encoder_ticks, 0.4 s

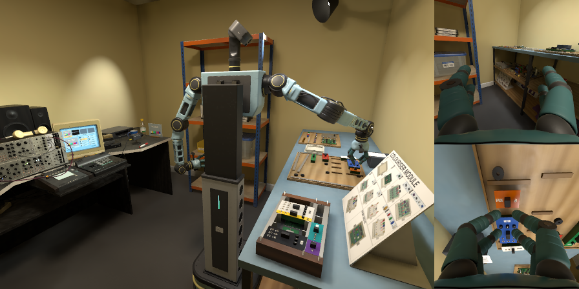R joints -26 62 20 66 78 -60 -124, 331 -657 937, 26 0 -97, 1 100 0, 16, tips 19 -16 131, 19 16 131, -19 16 131, -19 -16 131. L joints -9 35 -79 39 48 96 88, 206 260 848, 83 -54 10, -55 -84 4, 112, tips 19 66 131, 19 -66 131, -19 -66 131, -19 66 131. Torso joints 880. Base. Camera -1104 -463 1401, 86 43 -28, 44 -90 -2
1758,2755,2272,2803,2939,1361,632,16,19,-16,131,19,16,131,-19,16,131,-19,-16,131,1945,2445,1147,2488,2589,3136,3052,112,19,66,131,19,-66,131,-19,-66,131,-19,66,131,880,0,0,2048

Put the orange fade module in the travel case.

1749,2753,2279,2807,2937,1365,632,17,19,-16,131,19,16,131,-19,16,131,-19,-16,131,1946,2445,1147,2488,2589,3137,3052,112,19,66,131,19,-66,131,-19,-66,131,-19,66,131,880,0,0,2048
